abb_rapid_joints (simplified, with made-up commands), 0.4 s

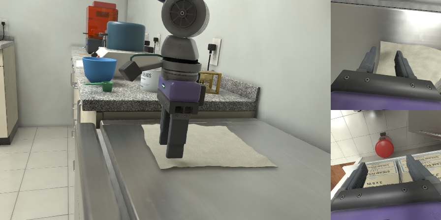R joints -36 39 -2 79 -16 74 40, 451 53 1071, 0 0 -100, 0 100 0, 94. L joints 37 22 -25 100 -3 43 27, 260 557 896, -2 0 -100, -99 11 2, 46. Torso joints 204. Camera 673 379 1082, -90 35 -26, 34 94 10
T_ROB_R: MoveAbsJ [-35.7,38.7,-2.5,79.3,-15.7,73.9,39.5], v10, fine, tool0;
T_ROB_R: g_MoveTo 94.0;
T_ROB_L: MoveAbsJ [36.6,22.2,-24.8,100.5,-2.9,42.7,27.2], v10, fine, tool0;
T_ROB_L: g_MoveTo 45.9;
Set_torso [204.2];

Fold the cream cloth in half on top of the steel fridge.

T_ROB_L: MoveAbsJ [38.3,25.1,-24.1,100.9,-1.5,39.2,25.9], v80, fine, tool0;
